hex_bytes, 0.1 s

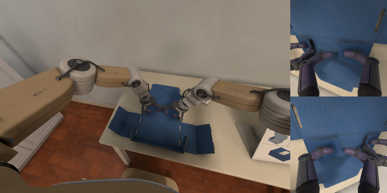R 147 574 360, -31 93 18, -91 -35 21, 25, tips 0 -21 130, 0 21 131. L 53 575 382, 35 94 2, -91 34 22, 25, tips 0 21 130, 0 -21 131. Base. Camera 1371, 0 75 66, 100 0 0

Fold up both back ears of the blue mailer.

7F57FA7C881E7FA805C018007A780B8008488007F78087C47D77FF806CB9800800800800800800800800800
